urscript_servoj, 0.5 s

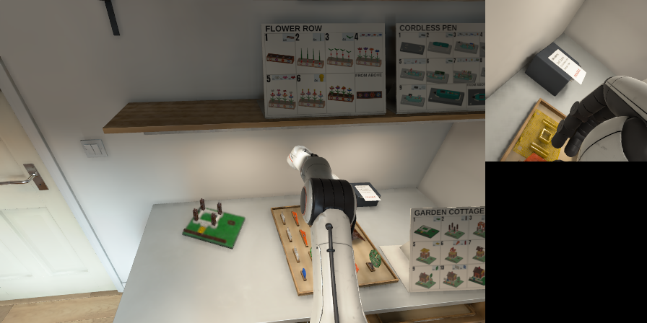R joints 12 56 58 -66 75 75, 779 -292 109, 0 -6 -100, 4 -100 6, 14, tips 21 49 177, 34 84 178, 9 84 178, -14 57 94, -31 56 84. Torso joints 536. Base. Camera 31 148 824, 84 -7 -54, -9 -100 0
servoj([0.2042, 0.9762, 1.0102, -1.1510, 1.3044, 1.3164])
rq_move(228)
set_thumb([0.021, 0.049, 0.177])
set_index([0.034, 0.084, 0.178])
set_middle([0.009, 0.084, 0.178])
set_ring([-0.014, 0.057, 0.094])
set_little([-0.031, 0.056, 0.084])
set_torso([0.536])
set_base([0.000, 0.000, 0.0000])

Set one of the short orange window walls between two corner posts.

servoj([0.2034, 1.0342, 1.0094, -1.1561, 1.2530, 1.3832])
set_thumb([0.022, 0.048, 0.177])
set_middle([0.009, 0.085, 0.178])
set_little([-0.030, 0.055, 0.084])
